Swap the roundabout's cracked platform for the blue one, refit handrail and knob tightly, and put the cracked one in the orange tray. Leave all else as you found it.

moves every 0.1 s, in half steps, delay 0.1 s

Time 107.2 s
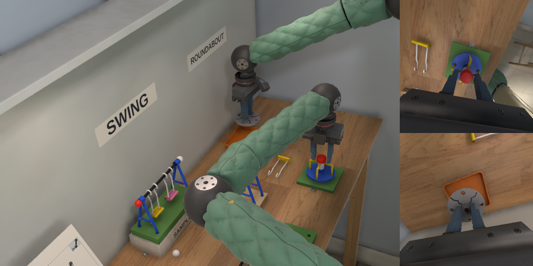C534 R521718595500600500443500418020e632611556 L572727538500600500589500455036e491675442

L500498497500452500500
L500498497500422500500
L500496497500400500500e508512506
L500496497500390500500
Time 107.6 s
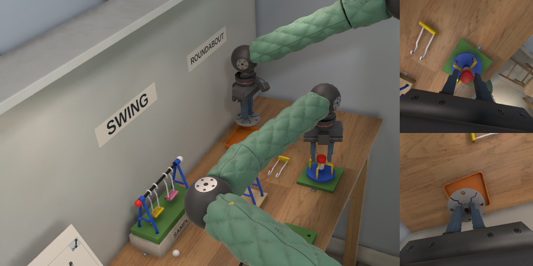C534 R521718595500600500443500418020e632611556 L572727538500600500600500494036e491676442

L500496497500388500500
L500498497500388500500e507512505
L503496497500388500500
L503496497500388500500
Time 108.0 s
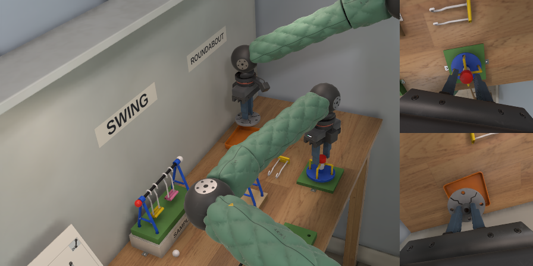C534 R521718595500600500443500418020e632611556 L572727538500600500573500568036e491677442

L502498496500388500500
L500498497500388500500e507512505
L500496497501390502500
L500496497501388502500
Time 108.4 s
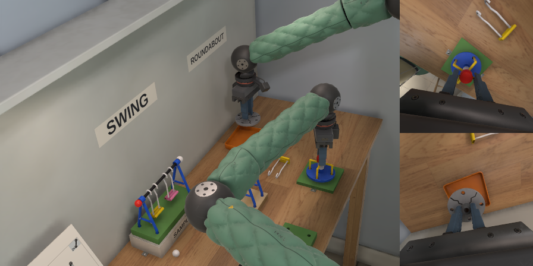C534 R521718595500600500443500418020e632611556 L572727538500600500502500600036e491679442

L500496497500388500500
L500496497499386498500e507514505
L500496497500386500500
L502498499500388500500
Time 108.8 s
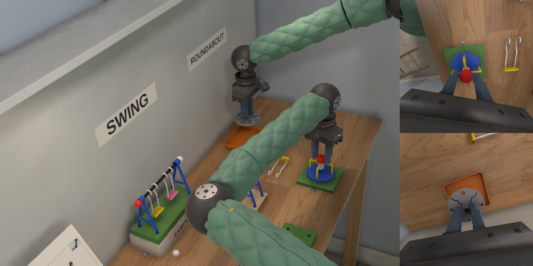C534 R521718595500600500443500418020e632611556 L572727538500600500430500571036e491681442

L502496499500386500500
L500496497500386500500
L500498497500386500500e508520503
L502498496500386500500
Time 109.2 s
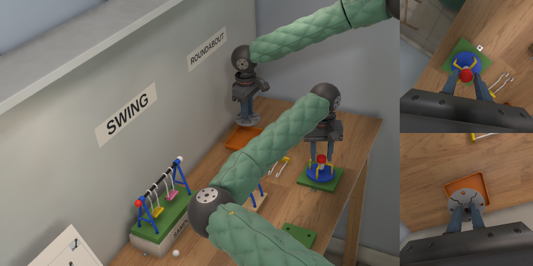C534 R521718595500600500443500418020e632612556 L572727538500600500400500499036e492684442

L502496496500394500500
L502498496500432500500
L500496497501472502500
hold
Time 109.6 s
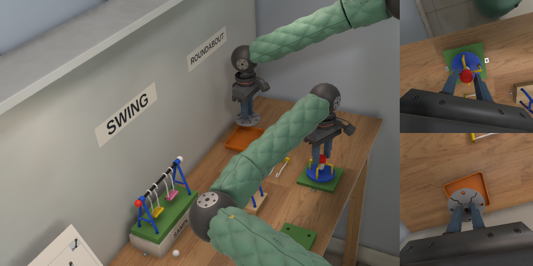C534 R521718595500600500443500418020e632611556 L572727538500600500418500443036e492687442

L500496497
L500496497500500500480
hold
hold
hold
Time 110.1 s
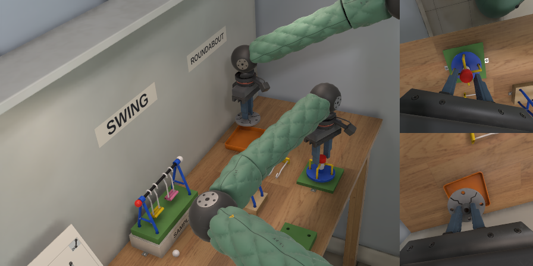C534 R521718595500600500443500418020e632611556 L572727538499600500419500442033e492686442

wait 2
L500498497502502499500
L500498497502506499500
L502498499500514500500e505500503
L502498499500536500500
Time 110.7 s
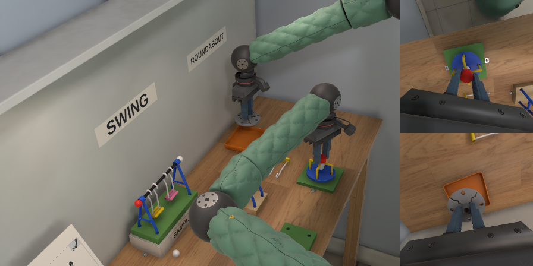C534 R521718595500600500443500418020e632611556 L572727538500600500418500443027e492687442

L502498499500560500500
L500498497500584500500
L500498497500602500500e504490505
L500498497500610500500
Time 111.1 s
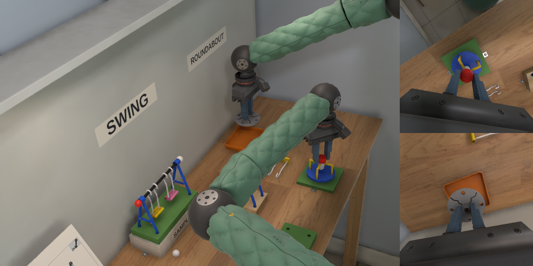C534 R521718595500600500443500418020e631611556 L572727538500600500403500477028e492685442

L500496494500610500500
L499496496500612500500
L500496497500610500500e503492503
L499496498500608500500
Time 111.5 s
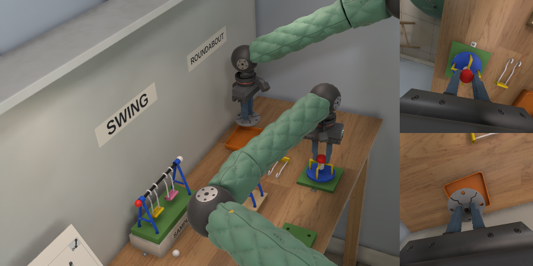C534 R521718595500600500443500418020e631611556 L573727538500600500415500552027e491682442

L499496498500612500500
L499496498502610499500e503492503
L499496498502610499500
L499498498501612502500
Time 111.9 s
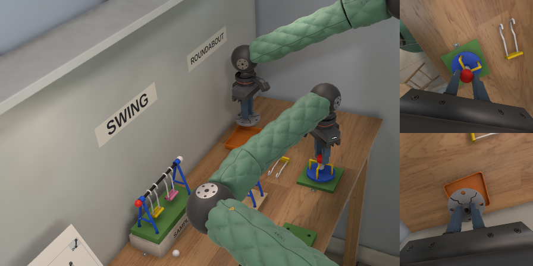C534 R521718595500600500443500418020e632611556 L573727538500600500474500596028e491680442

L499498498501612502500
L500498500500610500500e508498506
L500498500500610500500
L502496499502600499500
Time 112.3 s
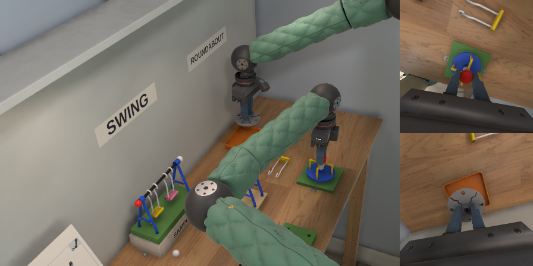C534 R521718595500600500443500418020e632611556 L572727538500600500549500587027e491678442

L503496497502588499500
L500496497500570500500e504498505
Re484516503 L500496497500558500500
L500496497500546500500
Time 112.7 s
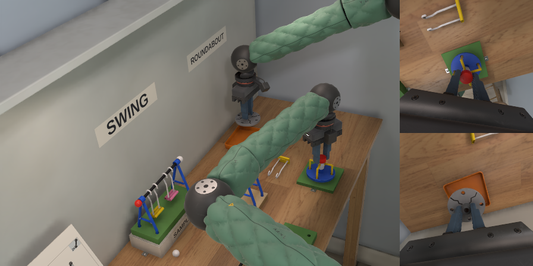C534 R521718595500600500443500418020e632612556 L572727538500600500590500543027e491677442

L500496497501540502500
L502496496503532500500
L500496497502526499500
L500496497500516500500
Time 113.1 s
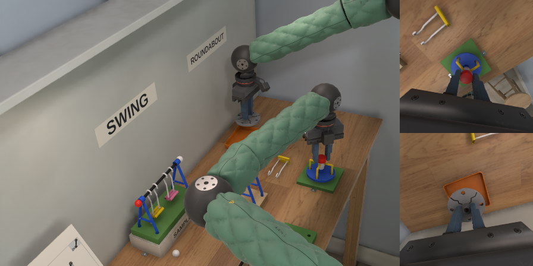C534 R521718595500600500443500418020e631611556 L572727538500600500599500517027e491675442

hold
L500496497500502500500
hold
hold
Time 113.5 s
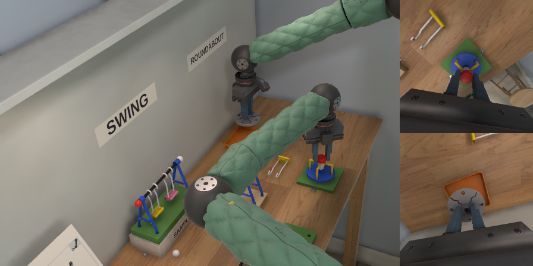C534 R521718595500600500443500418020e632611556 L572727538500600500600500510027e491675442

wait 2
L500496497500506500500
L500496497500516500500
L500496497500536500500
L500496497500552500500
L500496497500548500500
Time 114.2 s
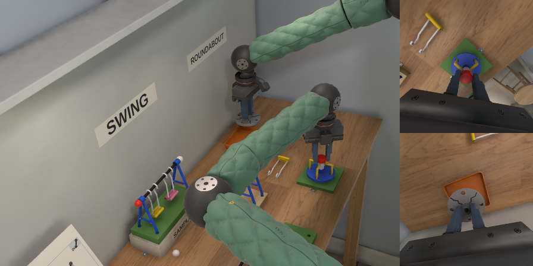C534 R521718595500600500443500418020e631611556 L572727538500600500600500498027e491675442

L500496497501534502500
L499496496501528502500
L499496496500532500500
L500496497500532500500
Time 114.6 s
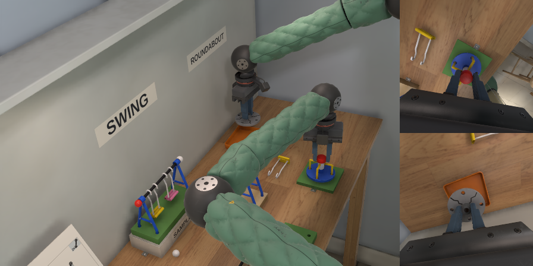C534 R521718595500600500443500418020e631611556 L573727538500600500596500472027e491675442

L500496497500526500500
L500496497500516500500
hold
hold
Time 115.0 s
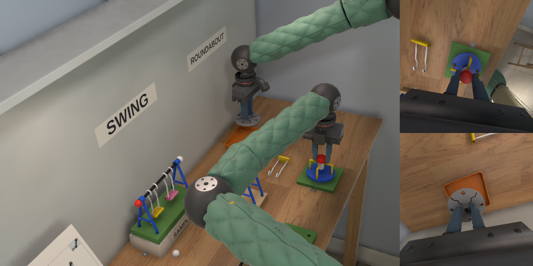C534 R521718595500600500443500418020e631611556 L573727538500600500590500456027e491676442

L500496497501500502510
hold
L500496497500500500500
hold
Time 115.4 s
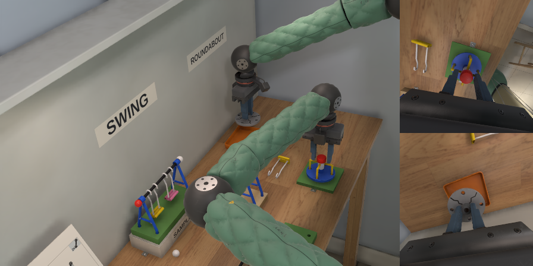C534 R521718595500600500443500418020e631611556 L572727538500600500589500455036e491675442

L500496497500496500500
L500496497500478500500
L500498497500452500500e508508506
L500498497500422500500
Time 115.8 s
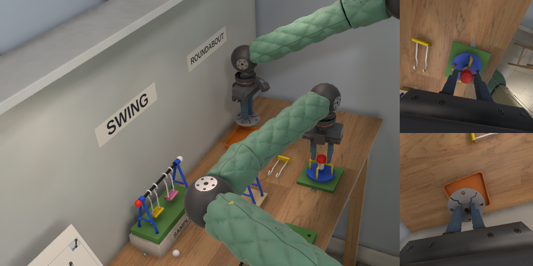C534 R521718595500600500443500418020e631611556 L572727538500600500592500460036e491675442

L500496497501400502500e508510506
L502498496500388500500
L503496497500388500500e507510505
L502496499500390500500
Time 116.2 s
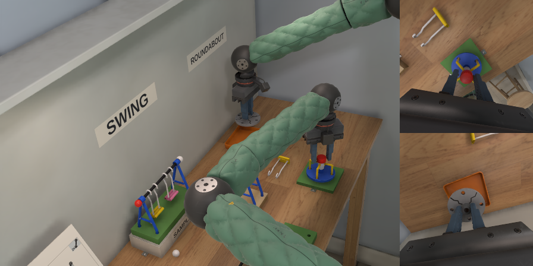C534 R521718595500600500443500418020e631611556 L572727538500600500597500525036e491677442

L500496497501388502500
L500496497500386500500e505514503
L500496497500388500500
L500496497500388500500
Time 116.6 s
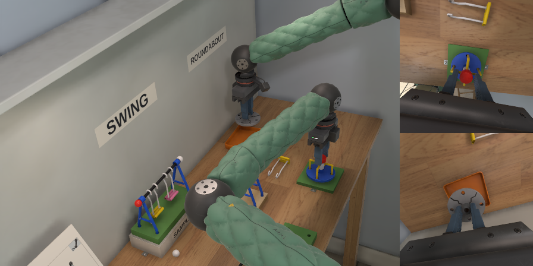C534 R521718595500600500443500418020e631611556 L572727538500600500550500587036e491678442

L502498496500388500500
L500498497500386500500e505512503
L500496497500388500500
L500496497501388502500
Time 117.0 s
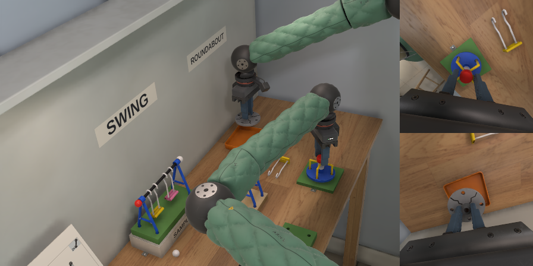C534 R521718595500600500443500418020e632611556 L572727538500600500472500596036e491680442

L503498497500388500500
L502496499500386500500
L500496497500386500500e510518505
L500496497500388500500
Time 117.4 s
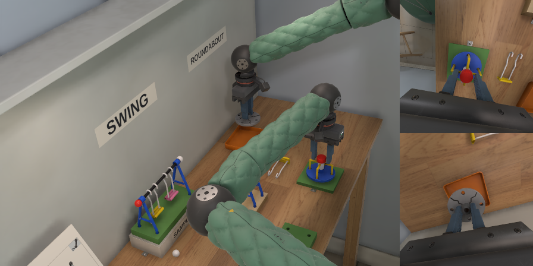C534 R521718595500600500443500418020e632611556 L572727538500600500412500547036e491682442

L502496496500386500500e507512505
L502498496500386500500
L500496497500394500500
L500496497500430500500
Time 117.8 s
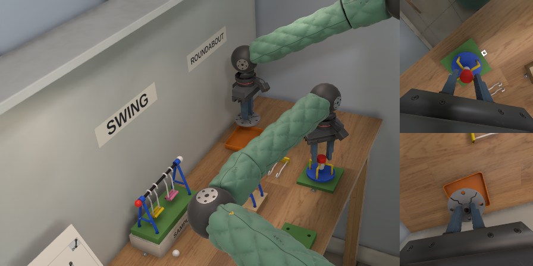C534 R521719595500600500443500418020e632612556 L573727538500600500405500470036e492684442

L500498497500472500500
hold
L502496499
L502496499500500500480
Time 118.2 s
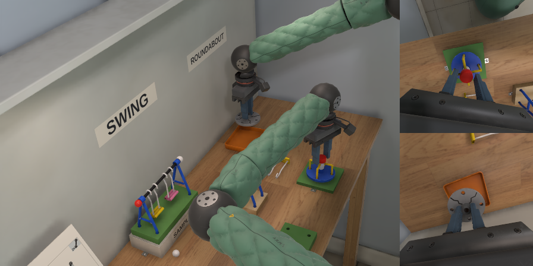C534 R521718595500600500443500418020e632611556 L572727538500600500419500442036e492686442

hold
hold
hold
L502496496503502500500
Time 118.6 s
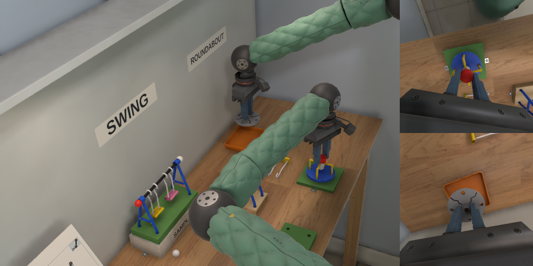C534 R521718595500600500443500418020e632611556 L572727538500600499419500442027e492686442

L502496496503506500500
L503496497500516500500
L503496497500536500500
L502496499500558500500
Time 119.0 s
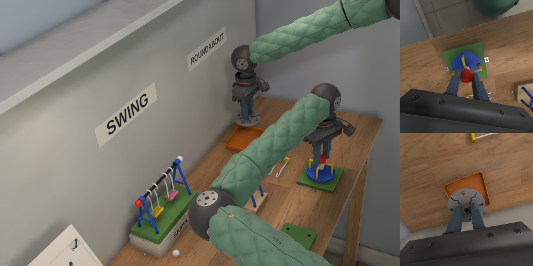C534 R521718595500600500443500418020e632611556 L572727538500600500414500448026e492686442

L502498499500584500500e501490502
L502498499500602500500
L502496496500610500500
L502496496500612500500
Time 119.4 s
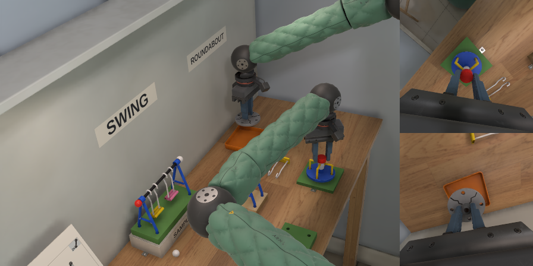C534 R521718595500600500443500418020e632611556 L573727538500600500400500506027e492683442

L500496497500612500500e501490502
L500496497500612500500
L500496497500610500500
L500496497500612500500
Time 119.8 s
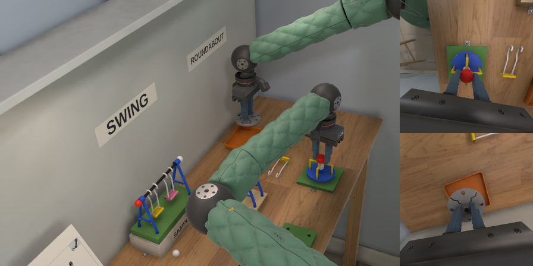C534 R521718595500600500443500418020e632611556 L573727538500600500432500574028e491681442

L500498497500610500500e505496503
L499498498500612500500
L499498498500610500500
L499498498502610499500
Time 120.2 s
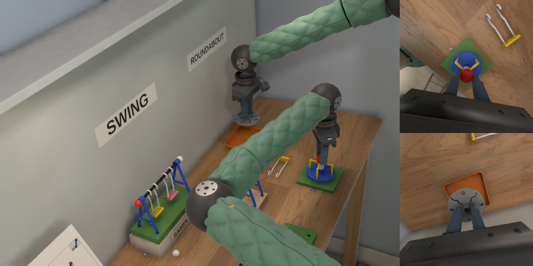C534 R521718595500600500443500418020e631610556 L573727538500600500504500600027e491679442

L502498499502610499500e504496505
L502498499500610500500
L502496499501600502500
L502496499503588500500
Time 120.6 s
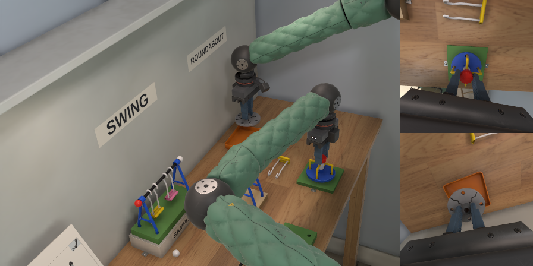C534 R521718595500600500443500418020e631611556 L572727538500600500571500570028e491677442

L502496499502570499500
L503496497500558500500
L502496496500546500500e508500506
Re484516506 L502496496500540500500
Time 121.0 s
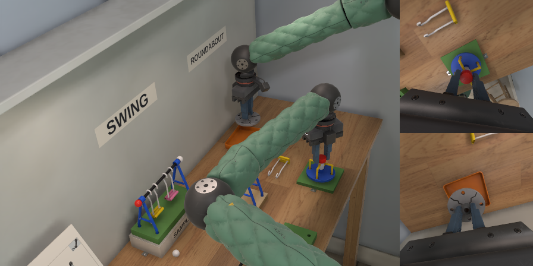C534 R521718595500600500443500418020e632611556 L572727538500600500595500531027e491677442

L502496499500532500500
L502496499500526500500
L502496499502516499500
hold
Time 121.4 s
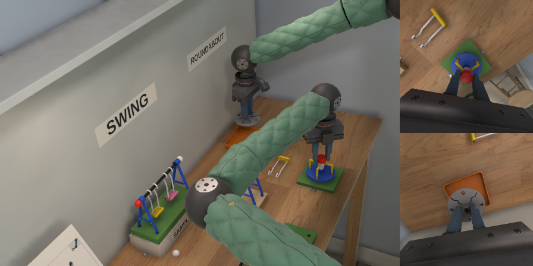C534 R521718595500600500443500418020e632611556 L572727538500600500599500511027e491676442

L502496496500502500500
Le508502506
hold
hold
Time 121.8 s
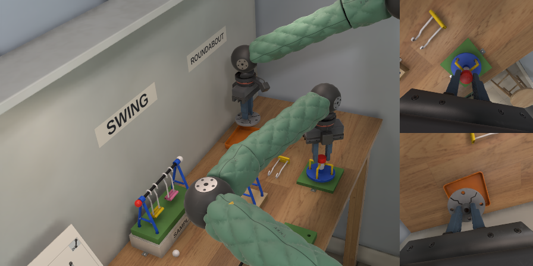C534 R521718595500600500443500418020e632611556 L572727538500600500600500509027e491676442

hold
hold
L502496496500506500500
L502496496500516500500
L502496496500536500500
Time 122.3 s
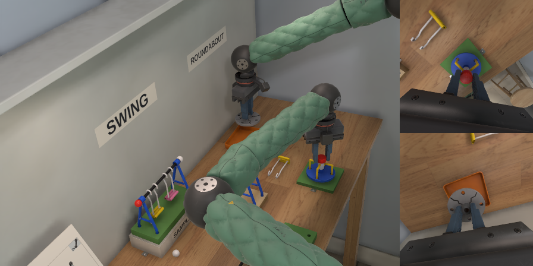C534 R521718595500600500443500418020e631611556 L572727538500600500600500508027e491676442

L500496497500552500500
L502496499500546500500
L502496499500532500500
L500496497500528500500
